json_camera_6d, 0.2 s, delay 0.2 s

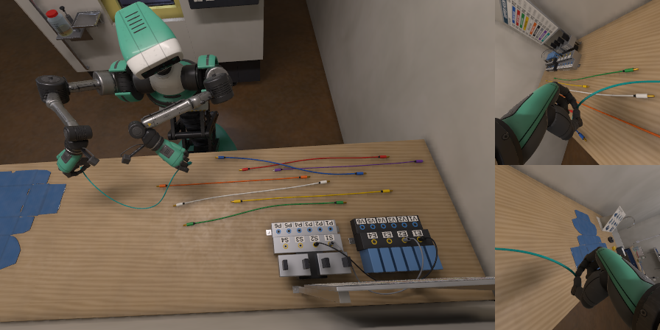R -657 24 935, -13 29 95, -75 59 -28, 0, tips 17 39 107, 19 52 109, 6 46 63, -10 43 55, -22 42 51. L -253 5 921, 20 29 94, -79 -52 33, 0, tips 17 -45 106, 18 -58 108, 6 -45 63, -10 -43 56, -22 -42 51. Base. Camera 1003, -5 -45 -89
{"right": {"position": [-0.657, 0.024, 0.935], "rotation": [0.646, 0.749, -0.146, -0.753, 0.594, -0.282], "gripper": 0.000, "thumb": [0.017, 0.039, 0.107], "index": [0.019, 0.052, 0.109], "middle": [0.006, 0.046, 0.063], "ring": [-0.010, 0.043, 0.055], "little": [-0.022, 0.042, 0.051]}, "left": {"position": [-0.253, 0.005, 0.921], "rotation": [-0.578, 0.807, -0.123, -0.792, -0.517, 0.327], "gripper": 0.000, "thumb": [0.017, -0.045, 0.106], "index": [0.018, -0.058, 0.108], "middle": [0.006, -0.045, 0.063], "ring": [-0.010, -0.043, 0.056], "little": [-0.022, -0.042, 0.051]}, "base": [0.000, 0.000, 0.000]}

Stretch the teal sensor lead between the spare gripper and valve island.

{"right": {"position": [-0.575, 0.029, 0.913], "rotation": [0.595, 0.732, -0.332, -0.804, 0.549, -0.231], "gripper": 0.000, "thumb": [0.019, 0.051, 0.100], "index": [0.022, 0.041, 0.101], "middle": [0.006, 0.046, 0.063], "ring": [-0.010, 0.043, 0.056], "little": [-0.022, 0.042, 0.051]}, "left": {"position": [-0.220, 0.010, 0.900], "rotation": [-0.532, 0.787, -0.313, -0.844, -0.462, 0.275], "gripper": 0.000, "thumb": [0.021, -0.065, 0.090], "index": [0.023, -0.038, 0.094], "middle": [0.006, -0.045, 0.063], "ring": [-0.011, -0.042, 0.056], "little": [-0.022, -0.042, 0.051]}, "base": [0.000, 0.000, 0.000]}
